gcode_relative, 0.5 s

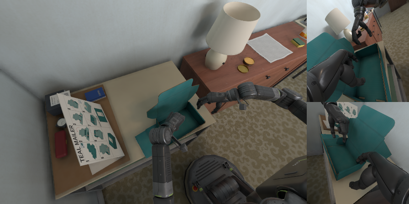R 482 65 917, -8 29 -95, 72 68 14, 72, tips 15 3 124, 24 90 125, 6 90 125, -10 40 68, -21 39 59. L 476 261 920, 10 -27 -96, -41 87 -29, 39, tips 14 -10 124, 15 -84 126, 7 -43 74, -10 -40 66, -22 -39 59. Base. Camera 309 523 1629, 43 -25 -87, -46 -89 4

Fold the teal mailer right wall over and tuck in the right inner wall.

T1 G91 G1 X20.4 Y-4.3 Z-8.9 A-10.3 B-5.4 C33.3 S72.4
T2 G91 G1 X-15.6 Y45.1 Z10.7 A4.2 B0.9 C6.1 S38.6
